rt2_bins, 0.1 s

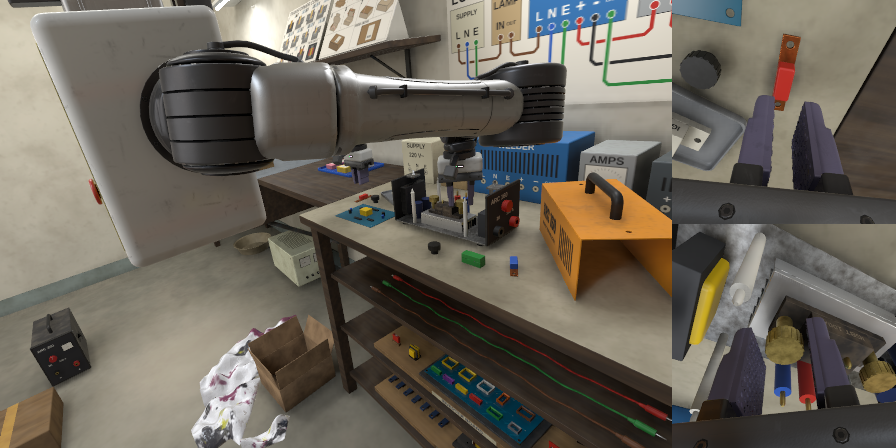R 593 -62 87, 0 0 -100, -64 77 0, 32. L 612 367 71, 0 0 -100, -6 100 0, 17. Base. Camera -65 -604 395, 46 81 -37, 83 -54 -16

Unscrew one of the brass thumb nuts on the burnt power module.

0 128 128 128 128 128 84 168 128 128 128 128 128 128 210 128 128 128
